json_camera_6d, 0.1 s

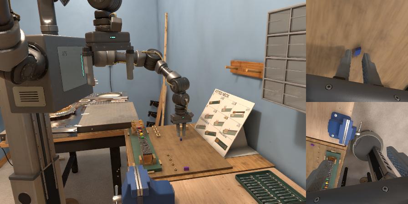R -115 -67 618, 4 97 23, -78 18 -60, 110. L 161 184 1276, 4 97 23, -95 11 -28, 21. Base. Camera 1417, -4 -97 -23
{"right": {"position": [-0.115, -0.067, 0.618], "rotation": [0.622, 0.159, -0.767, -0.782, 0.177, -0.597], "gripper": 0.110}, "left": {"position": [0.161, 0.184, 1.276], "rotation": [0.296, 0.212, -0.932, -0.954, 0.106, -0.279], "gripper": 0.021}, "base": [0.000, 0.000, 0.000]}

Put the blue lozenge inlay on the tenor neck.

{"right": {"position": [-0.115, -0.068, 0.619], "rotation": [0.622, 0.159, -0.767, -0.782, 0.177, -0.597], "gripper": 0.110}, "left": {"position": [0.162, 0.189, 1.278], "rotation": [0.296, 0.212, -0.931, -0.954, 0.106, -0.279], "gripper": 0.021}, "base": [0.000, 0.000, 0.000]}
